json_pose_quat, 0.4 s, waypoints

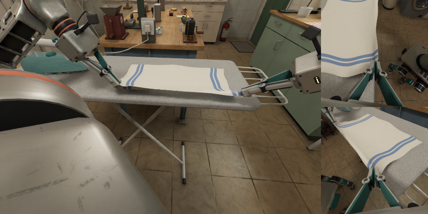R 658 156 949, -18 68 -71, 96 27 1, 2. L 356 479 950, 35 -46 -82, -81 -59 -1, 2. Camera 214 63 1219, 46 55 -69, 77 -64 0
{"right": {"position": [0.658, 0.156, 0.949], "rotation": [0.302, -0.557, -0.737, -0.235], "gripper": 0.002}, "left": {"position": [0.356, 0.479, 0.950], "rotation": [0.131, 0.850, -0.432, 0.271], "gripper": 0.002}}

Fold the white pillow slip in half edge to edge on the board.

{"right": {"position": [0.608, 0.107, 0.960], "rotation": [0.309, -0.567, -0.725, -0.239], "gripper": 0.000}, "left": {"position": [0.306, 0.433, 0.962], "rotation": [0.137, 0.851, -0.426, 0.274]}}
